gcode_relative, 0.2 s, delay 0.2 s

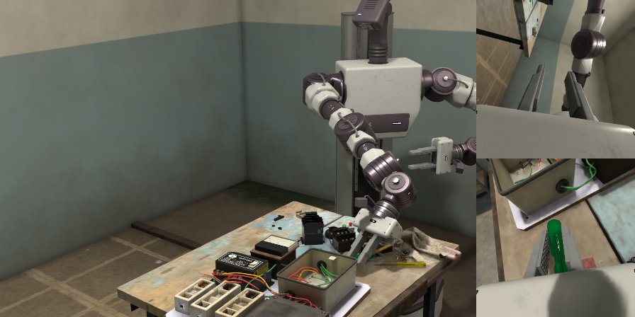R 809 -256 649, 45 -63 -64, -81 -58 0, 22. L 336 32 746, 26 -97 0, 0 0 100, 36. Camera 2189 -588 1365, -95 5 -30, 6 100 -4

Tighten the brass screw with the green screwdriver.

T1 G91 G1 X0.0 Y0.0 Z18.7 A0.2 B0.0 C0.0 S0.1
T2 G91 G1 X0.0 Y-0.1 Z18.8
